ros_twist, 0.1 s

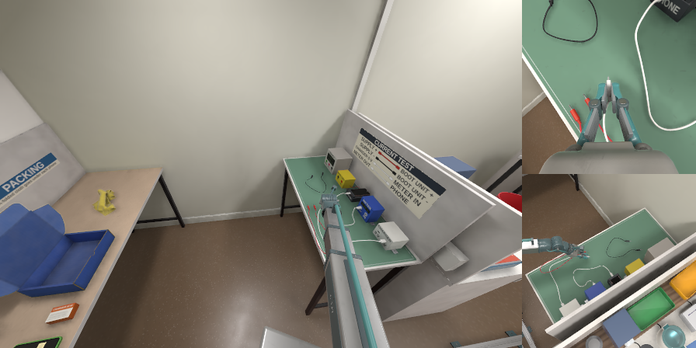R 847 26 55, 65 -7 -76, -24 -97 -11, 7. Base. Camera 37 195 877, 74 23 -63, 29 -96 0

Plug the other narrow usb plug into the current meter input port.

twist: {linear: {x: -0.013, y: -0.053, z: 0.050}, angular: {x: 0.41, y: -0.44, z: -0.34}}
gripper: {position: 0.000}
cmd_vel: {linear: {x: 0.000, y: 0.000}, angular: {z: 0.00}}
